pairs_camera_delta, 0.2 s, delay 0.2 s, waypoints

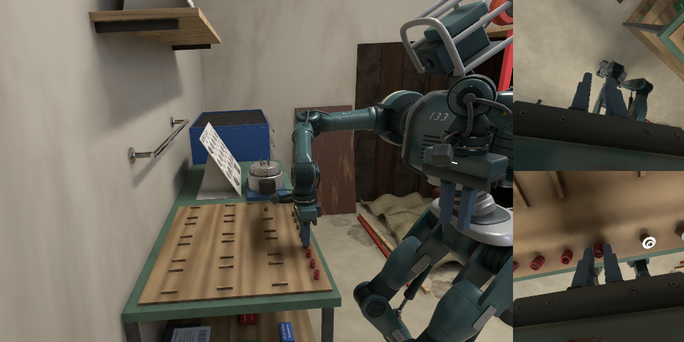R 144 204 981, 6 95 30, -5 -30 95, 15. L 341 83 572, 6 95 30, -44 -25 86, 21. Base. Camera 536, -5 -95 -30

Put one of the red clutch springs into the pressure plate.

R: position x=-2 y=-28 z=-8 rotation rx=+0.1 ry=-0.3 rz=+0.5 grip=-6 | L: position x=-1 y=+0 z=+0 rotation rx=-0.2 ry=-0.2 rz=-0.1 | base forward=+0 left=+0 turn_left=+0.0
